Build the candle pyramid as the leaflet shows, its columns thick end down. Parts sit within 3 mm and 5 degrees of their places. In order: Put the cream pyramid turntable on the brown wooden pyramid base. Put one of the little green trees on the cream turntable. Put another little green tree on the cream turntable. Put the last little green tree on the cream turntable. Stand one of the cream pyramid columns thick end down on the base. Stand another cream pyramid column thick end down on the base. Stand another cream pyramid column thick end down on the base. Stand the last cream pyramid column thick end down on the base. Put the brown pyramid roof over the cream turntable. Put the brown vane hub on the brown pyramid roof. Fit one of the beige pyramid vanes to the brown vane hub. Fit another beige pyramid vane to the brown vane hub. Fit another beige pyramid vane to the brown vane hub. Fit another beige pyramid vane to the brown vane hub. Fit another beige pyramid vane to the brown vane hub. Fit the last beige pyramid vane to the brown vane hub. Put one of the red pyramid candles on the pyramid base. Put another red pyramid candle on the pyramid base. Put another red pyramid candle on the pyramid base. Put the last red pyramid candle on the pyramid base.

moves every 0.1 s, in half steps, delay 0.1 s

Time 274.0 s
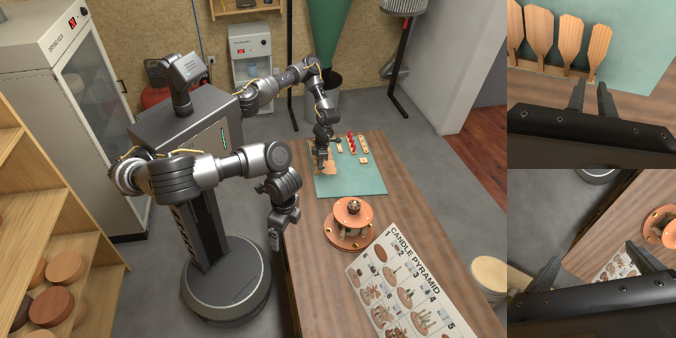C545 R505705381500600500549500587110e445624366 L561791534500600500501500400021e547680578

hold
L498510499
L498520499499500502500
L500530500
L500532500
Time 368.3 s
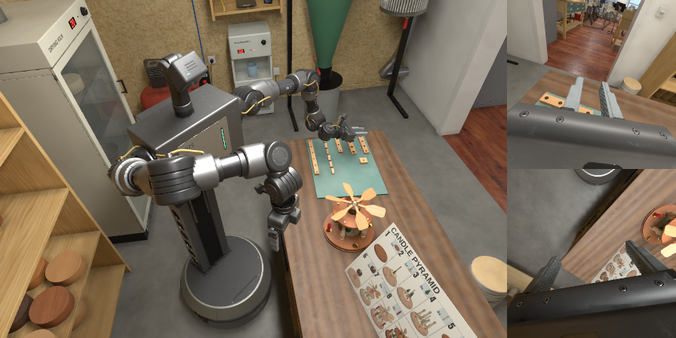C545 R505705381500600500549500587110e445625366 L622771574594523525526499403028e545694578

L411548555502458501500
L426554541500470500500
L456552526500484500500
L483540513
L496522505
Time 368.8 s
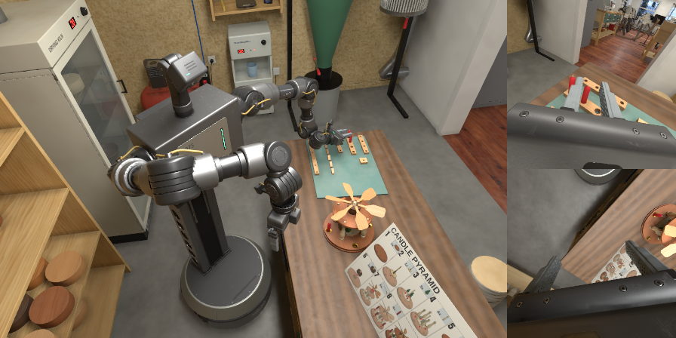C545 R504705381500600500549500587110e445625366 L607782585584522549550499413028e544703576

hold
hold
hold
hold
L508510502
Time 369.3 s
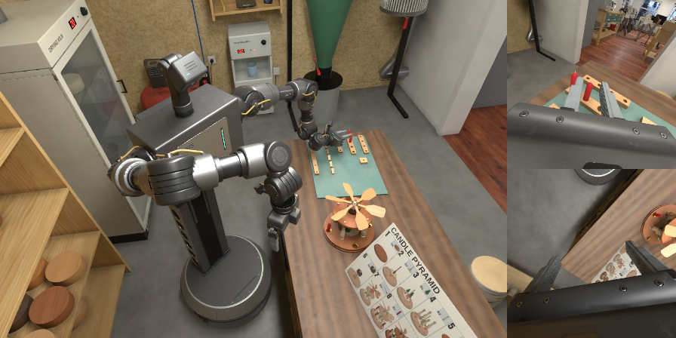C545 R504705381500600500549500587110e445625366 L606784586584522549550500414028e543705575

L517520507
L522526511
L524526512
L521524513
L519522512
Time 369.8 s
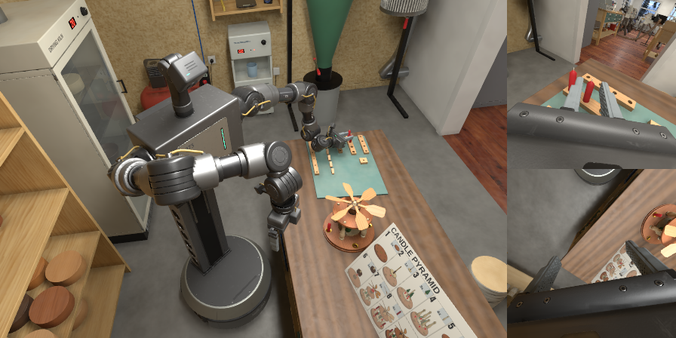C545 R505705381500600500549500587110e445625366 L611789588584522549550500414028e543708575

L514518509
L510510507
L505506504
hold
hold
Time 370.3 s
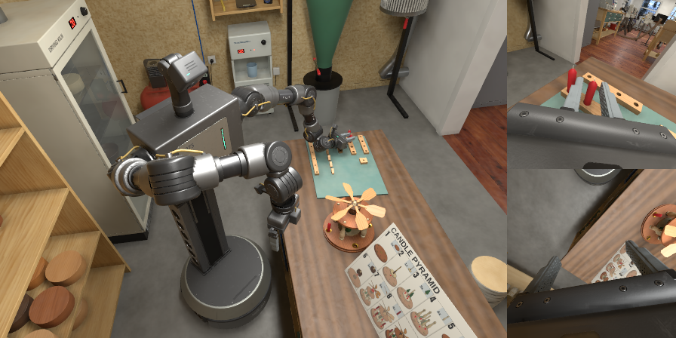C545 R505705381500600500549500587110e445625366 L614793590584522549550500414028e542711574

hold
L500500500502498501472
hold
L501500498500500500500
hold
L500494500
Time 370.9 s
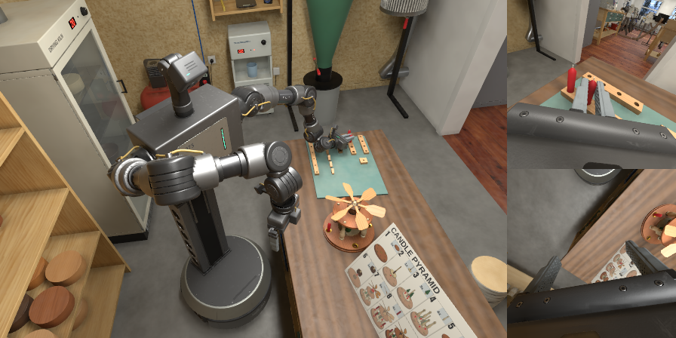C545 R505705381500600500549500587110e445625366 L614793590584522550551500414013e542711574

L498484499
L498476499
L500474500
L500482500
L500490500
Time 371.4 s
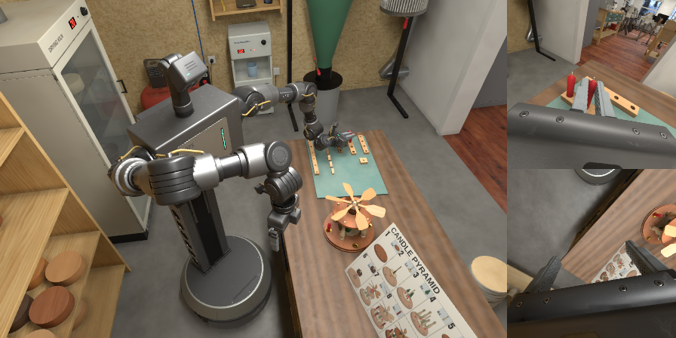C545 R505705381500600500549500587110e445625366 L614789590584522550551500414013e542708575

hold
hold
hold
L498478499
L500452494500504500500
L503422478500512500500
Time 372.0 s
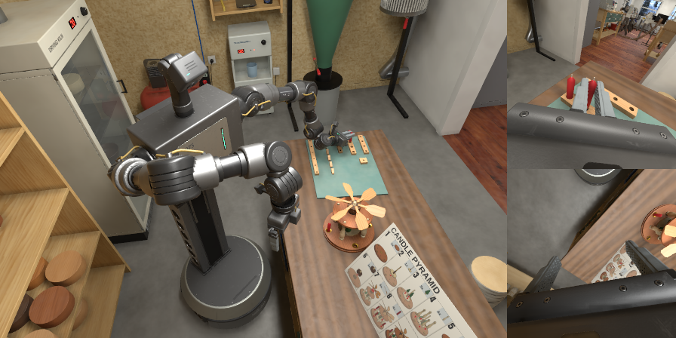C545 R505705381500600500549500587110e445625366 L614787590584523550551500414013e543706576

L501408458500524500500
L502412429500538500500
L502428402500550500500
L502454381501560498500
L502476370501564496500
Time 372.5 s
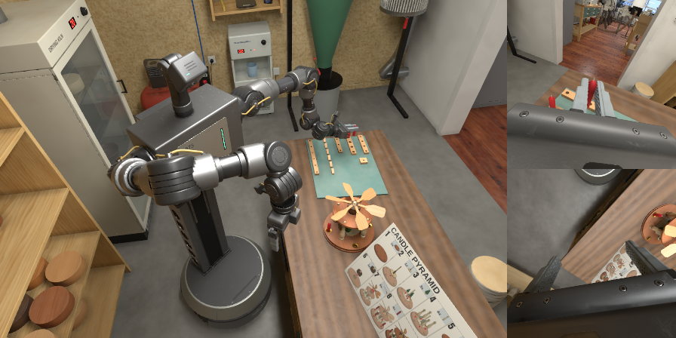C545 R504705381500600500549500587110e445625366 L614767576593524528529500404013e544691580

L498496363499568497500
L496510362499566497500
L493520363500568500500
L491528365500568500500
L488530368500568500500
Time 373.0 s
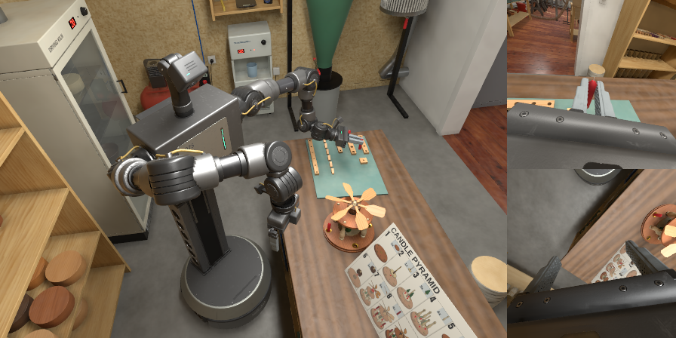C545 R505705381500600500549500587110e445625366 L614766543594522476475501403013e544693579

L486534367500566500500
L485536369499566502500
L483536371499566502500
L483536371499568502500
L483536371500568500500e523552442
